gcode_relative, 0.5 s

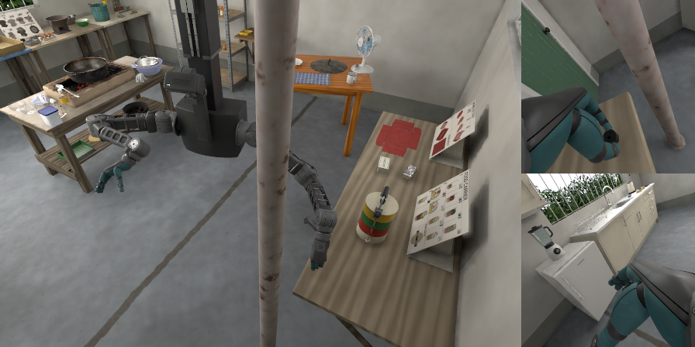R 504 -286 297, 81 17 -55, 13 -98 -12, 96, tips 15 -12 123, 21 106 124, 4 106 125, -13 107 122. L 494 625 54, 0 0 -100, -100 1 0, 12, tips 15 -27 124, 15 -63 126, 7 -44 65, -10 -41 57. Base. Camera 1248 593 1219, -72 -19 -66, -25 97 -1

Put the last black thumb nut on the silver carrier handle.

T1 G91 G1 X0.0 Y-0.1 Z2.0
T2 G91 G1 X0.0 Y0.2 Z9.0 A0.0 B0.0 C0.0 S0.0
